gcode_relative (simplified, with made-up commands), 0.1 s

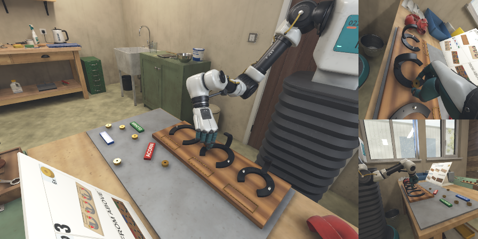R 460 -257 54, 0 0 -100, 49 87 0, 12, tips 16 27 124, 15 65 126, 7 45 70, -10 41 61, -21 41 55. Base. Camera 910 16 447, -64 -59 -50, -70 71 5

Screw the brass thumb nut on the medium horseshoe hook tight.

G91 G1 X0.0 Y0.0 Z0.0 A0.0 B0.0 C0.0 S15.8
M100 (thumb) -4.4 0.5 -0.2
M100 (index) 3.8 -0.5 -0.3
